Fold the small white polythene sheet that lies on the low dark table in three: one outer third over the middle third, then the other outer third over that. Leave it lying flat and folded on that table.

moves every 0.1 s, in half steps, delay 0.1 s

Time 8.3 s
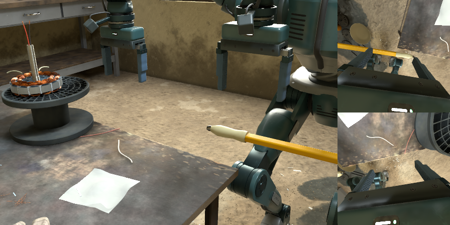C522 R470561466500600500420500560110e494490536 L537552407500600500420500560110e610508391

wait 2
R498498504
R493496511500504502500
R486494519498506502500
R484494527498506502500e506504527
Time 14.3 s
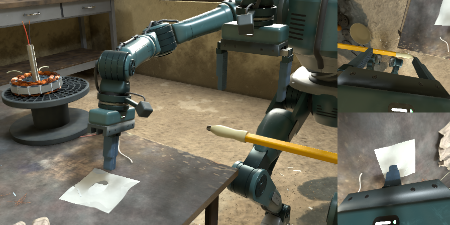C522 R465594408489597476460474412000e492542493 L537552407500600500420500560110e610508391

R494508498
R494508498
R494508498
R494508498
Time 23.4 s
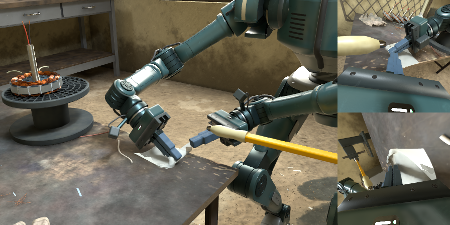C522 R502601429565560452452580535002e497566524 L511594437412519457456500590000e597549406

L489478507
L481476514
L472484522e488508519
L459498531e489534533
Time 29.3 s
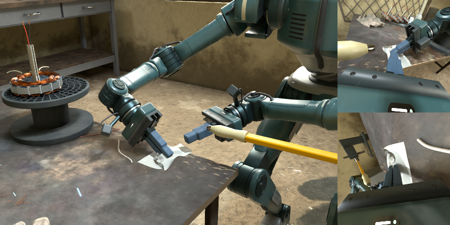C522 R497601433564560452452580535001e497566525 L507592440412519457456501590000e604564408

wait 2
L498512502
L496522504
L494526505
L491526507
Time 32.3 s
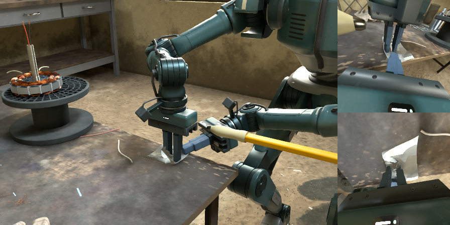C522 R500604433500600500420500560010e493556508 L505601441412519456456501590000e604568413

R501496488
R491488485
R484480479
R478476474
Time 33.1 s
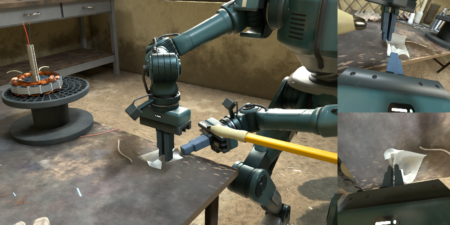C522 R495599426500600500420500560010e493554500 L505601441412519456456501590000e604568413

R481512486
R487516489500500502511
R491518493
R496520496500500500500
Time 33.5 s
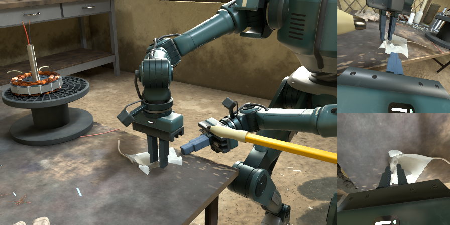C522 R491602423500600500420500560018e494554498 L505601441412519456456501590000e604568413

R500516498
R502510500
R500504500
hold
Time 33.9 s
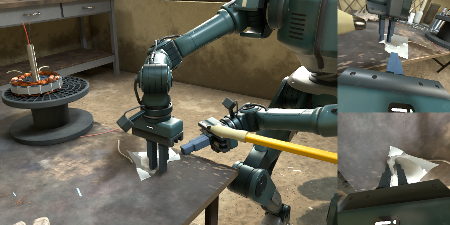C522 R491604422500600500420500560018e495555497 L505601441412519456456501590000e604568413

hold
hold
L500484500e495488494
R502504500500502498500 L502470502
R506504499498516498500e498498504 L503468508
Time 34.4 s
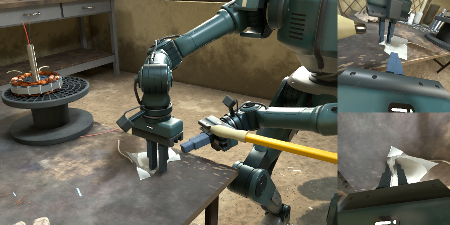C522 R491604422500600500420500560018e495555497 L505598441412519457456501590000e603567413

R510504497496532496500 L503474510
R514504499496546496500 L501484508
R518504501498554498500
R516506503500560500500
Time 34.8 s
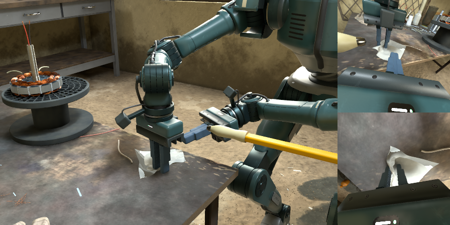C522 R493604422502600498438503578018e495555498 L506594443412519457456501590000e603566412

R512506505500564500500
R509506509500564498500
R505506512500560498500 L498504500
R501506514500552500500 L490514497
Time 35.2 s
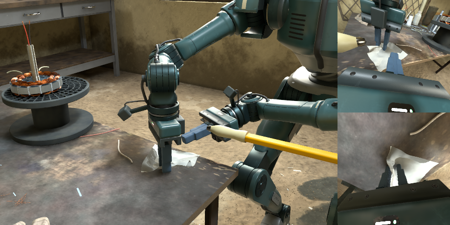C522 R495604423501600497479503598017e496558499 L506594443412519456456501590000e603566412

R499506514500540500500 L484526495
R499506510500524500500 L486530495
L490526497
L494518500
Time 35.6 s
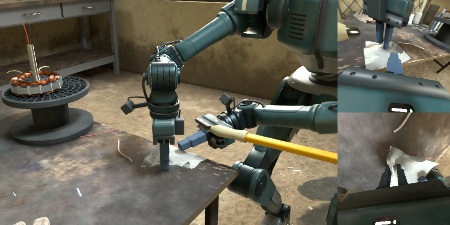C522 R495604425500600497503503600017e496560501 L503600442412519456456501590000e602568414

R500504502500500500505 L498510500
R500498502 Le496496500
R500488502500500500513 L500504500
R500468500
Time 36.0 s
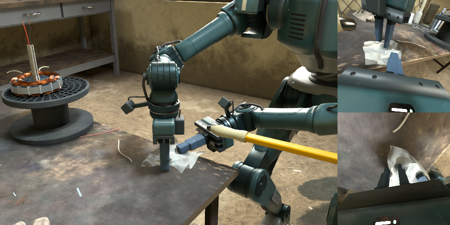C522 R495603425500600497503503600031e496560501 L502601442412519456456501590000e602568415

R500450500500494500519e489474493
R496440506504462500500
R491442509506428500515
R494460505504422498500
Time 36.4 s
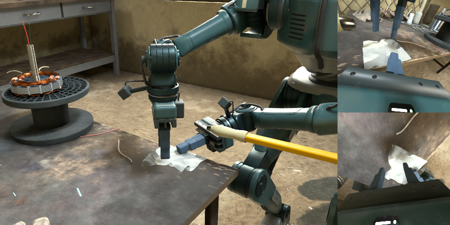C522 R494592426500600498484502599054e494555500 L503601442412519456456501590000e602568415

R496480500502432498506
R496492496502440500500
R496496496502444500506
R498500496500450500500
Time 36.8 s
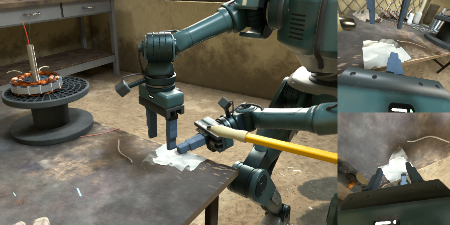C522 R493588426500600500438500578068e492551499 L503601442412519456456501590000e602568415

R498500498500456500500
R498500500500472500500
hold
hold
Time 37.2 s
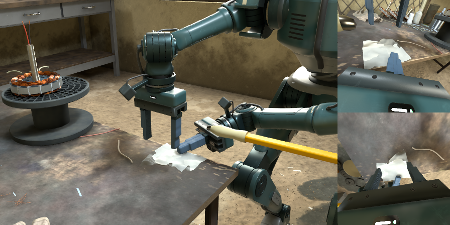C522 R493588426500600500420500559070e492549499 L503601442412519456456501590000e602568415

hold
R499504492497474494490
R499506484495446490485
R500506482493430483500
R501508484494424479493
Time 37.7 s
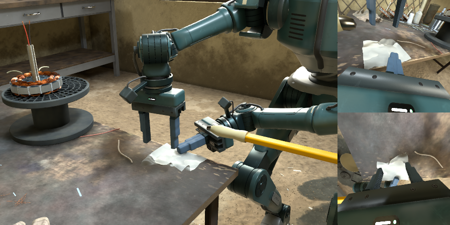C522 R493589424504600498410504543057e492549498 L502601442412519456456501590000e602568415

R503508486498422476500
R505508486500420472496
R509508485504416470500
R511508483510416471500
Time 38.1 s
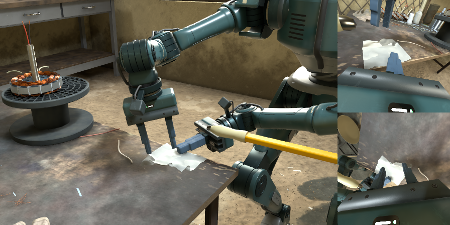C522 R493590421522597503403523487046e494548492 L503601442412519456456501590000e602568415

R511508485514422473500
R509508489514430477500
R505506492513444485500
R502506494511456489497
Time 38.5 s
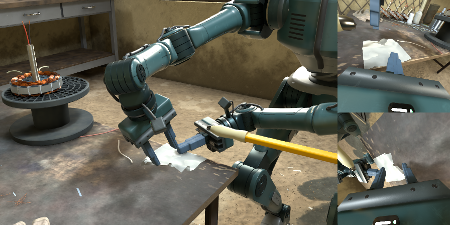C522 R496592418533590528432543441046e505542472 L502601442412519456456501590000e602568415

R500504498506474495500
hold
hold
R498502500500500500500
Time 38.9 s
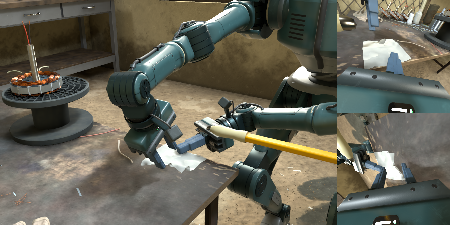C522 R497593417530587540448550430043e514538462 L502601442412519456456501590000e602568415

hold
R500500500
hold
hold
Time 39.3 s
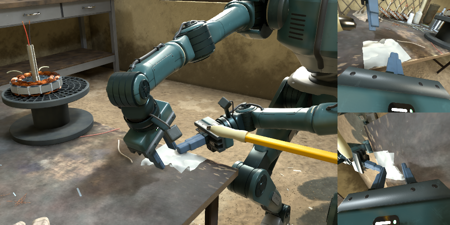C522 R496593417530587540449550430043e514538461 L502601442412519456456501590000e602568415

R487514515498500502497
R476528528498500502496
R475534534
R486530529502500498500
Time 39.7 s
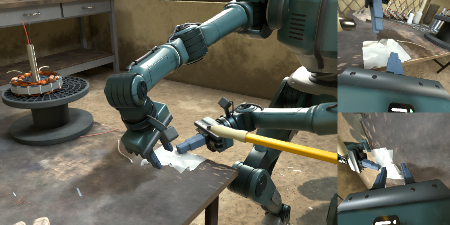C522 R494596420529587539448549430039e510541466 L502601442412519456456501590000e602568415

R498522526
R508510521502500498497e479512532
R511502517e477502532
R511498513500500500493e480500526
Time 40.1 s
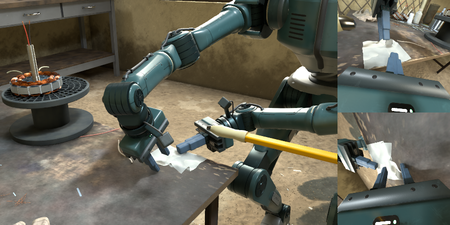C522 R493600426530587540448550430036e505545472 L502601442412519456456501590000e602568415

R507494509e486500519
R503490506500500500491e491494511
R502490502e494490503
R500492498e498492500
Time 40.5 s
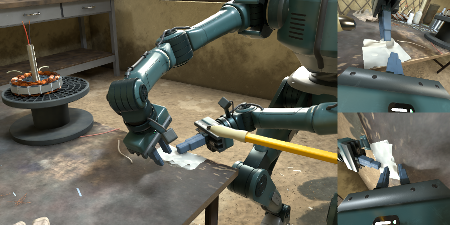C522 R494599428530587540448550430021e502544477 L502601442412519456456501590000e602568415

Re500496498
hold
R500500500
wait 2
R496504498500500500488
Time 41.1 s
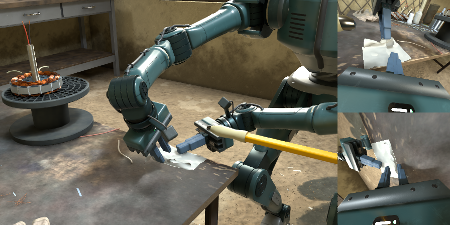C522 R495598428530587540448550430020e501543476 L502601442412519456456501590000e602568415

R495508494500500500480
R497508494
R498506496
R498504498498500500500
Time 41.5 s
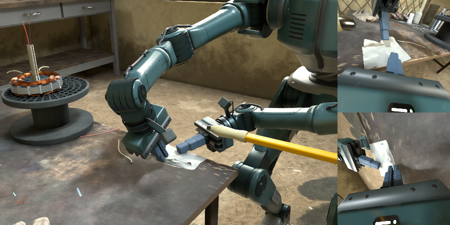C522 R494599427530587540448550430002e503543475 L502601442412519456456501590000e602568415

R498500500496500504500
R500494502485500513500
R502488504472500520500
R503486506464500525500
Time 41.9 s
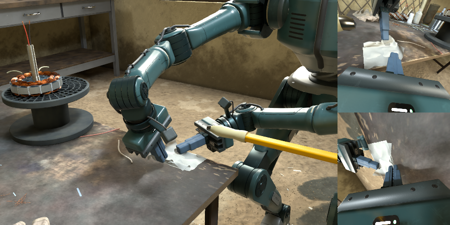C522 R494599427526590536446544428001e500544479 L502601442412519456456500590000e602568415

R507488509459500529500
R511492511455500532500e463500601
R511498513449500538500e469498610
R513504517444498542500
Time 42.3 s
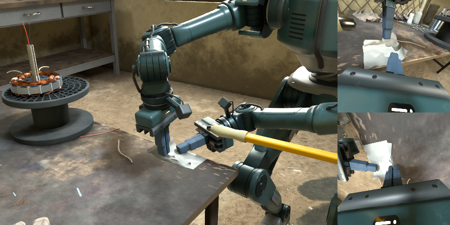C522 R495596428504600507440508420001e490544500 L502601442412519456456501590000e602568415

R517508517447498540500
R517510513451498534500
R513512511462498527500
R509512509472498520500
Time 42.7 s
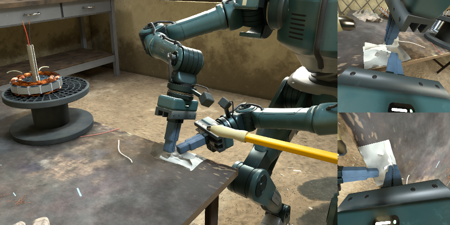C522 R497597432476592468445460427001e488546521 L502601442412519456456501590000e602568415

R504508504485500511500
R500502500494500503500
R500500500
hold
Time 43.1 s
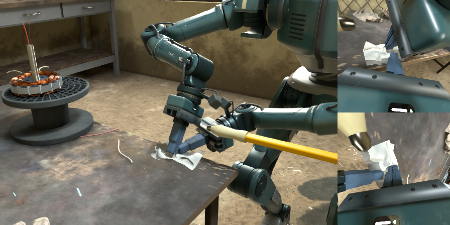C522 R499599433468584456450446433001e488548527 L502601442412519456456501590000e602568415

hold
hold
hold
hold
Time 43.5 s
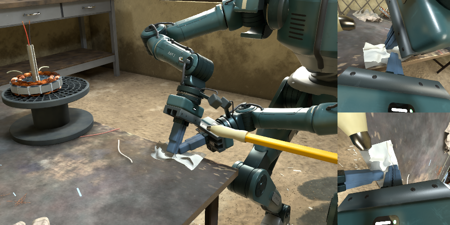C522 R499599433468584456450446433001e488548527 L502601442412519456456501590000e602568415

hold
hold
hold
hold
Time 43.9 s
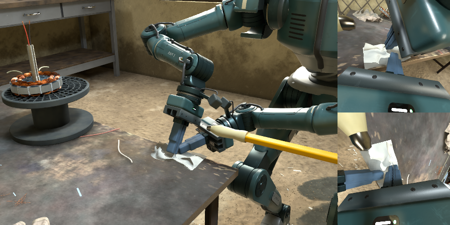C522 R499599433468584456450446433001e488548527 L502601442412519456456501590000e602568415

hold
hold
R500502502519500488510
R502504504538500473516
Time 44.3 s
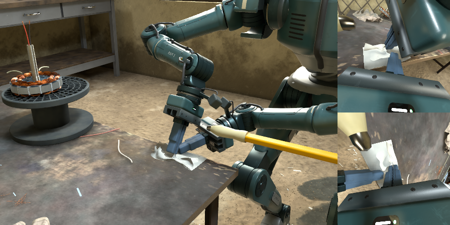C522 R499599433468584456450446433001e488548527 L502601442412519456456501590000e602568415

R503502506551500462500
R505500508558500457508
R505498506560500455500
R506496504558500457500
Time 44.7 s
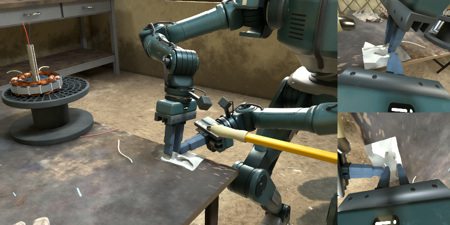C522 R499600435491599489441486421024e488546514 L502601442412519456456501590000e602568415

R502500500551500462500
R498506496543502469500
R496512496528502480500e521498444
R494512496513500491500e511492467
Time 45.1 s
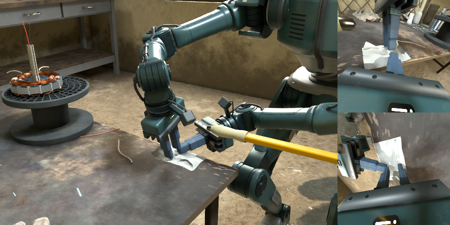C522 R500600435520594527444534424024e492546495 L502601442412519456456501590000e602568415

R494510496504500496500e503490484
R496508496e501492492
R498502498
R500496498
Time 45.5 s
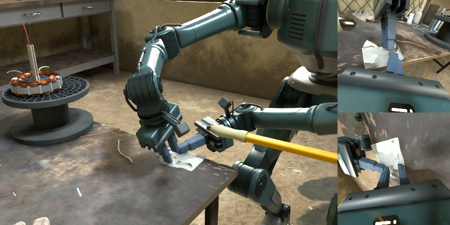C522 R499602434525591533446541427024e494544490 L502601442412519457456500590000e602568415

R506484495
R515472487
R528474478e504480480
R539484471e508480473
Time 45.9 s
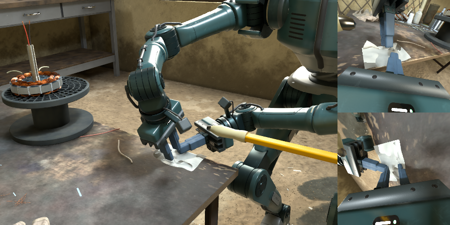C522 R501598432525591532446541427024e494543489 L502601442412519457456501590000e602568415

R538500473e510488473 L502504498
R528516478e512502477
R515524487e511514487
R506526495e506512495
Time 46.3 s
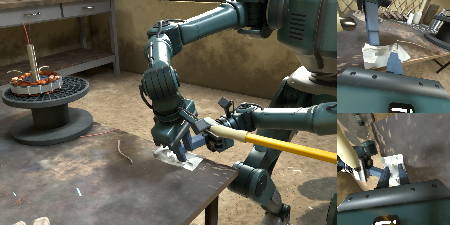C522 R508598427525591533446541427024e496540483 L503601442412519457456500590000e602568415

R502520500e502506498
R500510500e502506500
R498500500
R496496502
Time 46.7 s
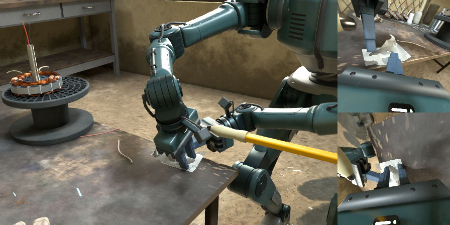C522 R509602426525591532446541427024e497543483 L503601442412519457456500590000e602568415

R489488507
R483484513
R479494516
R481508514
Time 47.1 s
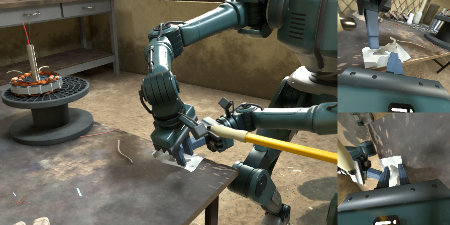C522 R507600428525591532446541426024e496542484 L503601442412519457456500590000e602568415

R487514509
R496514504
R500510502
hold
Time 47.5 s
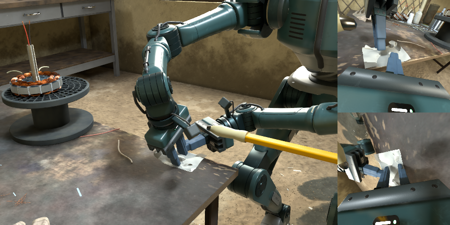C522 R504602430525591532446541427024e495542486 L503601442412519457456500590000e602568415

hold
R500504500
R500496500
R500482500
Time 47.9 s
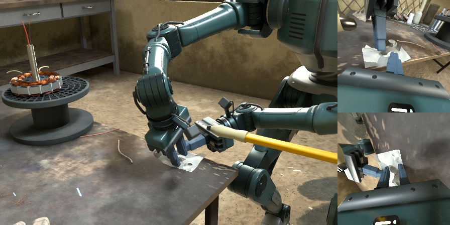C522 R504602430525591532446540426023e495542486 L503601442412519457456500590000e602568415

R498470500491500507518
R494468500476500518500
R492472501468500525540
R495482508464500527539
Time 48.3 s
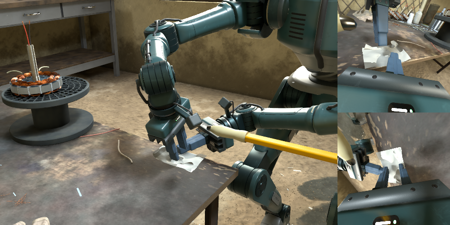C522 R503597430519595525443531424033e492540491 L503601442412519457456500590000e602568415

R499490508470500520500
R502496504487500509500
R502498500498500502500
hold
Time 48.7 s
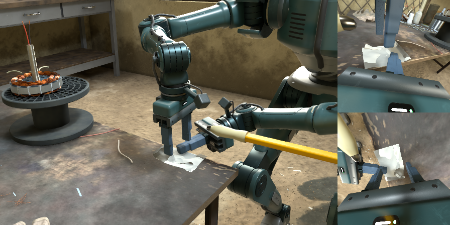C522 R503594431504600505440507420069e488538502 L503601442412519457456500590000e602568415

hold
hold
hold
R492502501494508505483e495492514
R486502505487516509468
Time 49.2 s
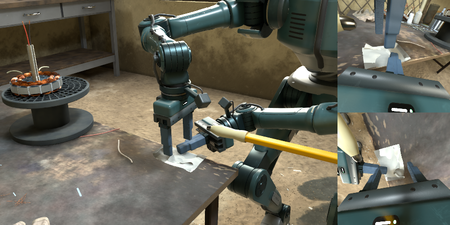C522 R503593431504600506440507420072e488538502 L503601442412519457456500590000e602568415

R481502506485518511500
R480502504487518513464
R476502504487520513500
R476504504487520513473
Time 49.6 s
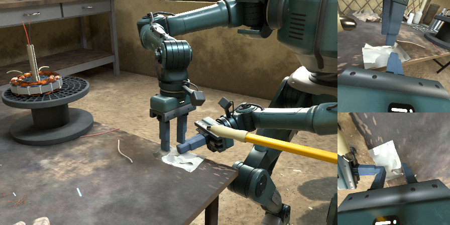C522 R499594432496600496431494428041e487537508 L503601442412519457456500590000e602568415

R476504504487518513500
R478506504489516513500
R484508503491514511500
R492508503493510509500
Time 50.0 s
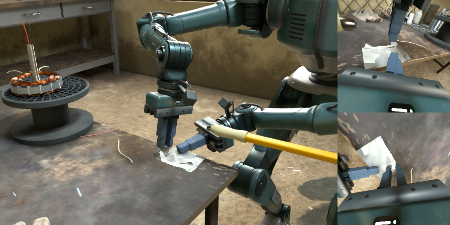C522 R494595433484598487422479441014e486538513 L503601442412519457456501590000e602568415

R496506502
hold
hold
hold
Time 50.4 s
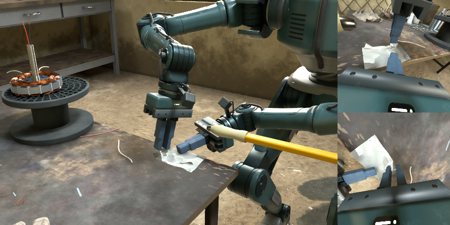C522 R493596433480597485421476444014e486538514 L503601442412519457456501590000e602568415

R500510500
R500520502
R500524502
R498522504500498500500
R498520504502494498500
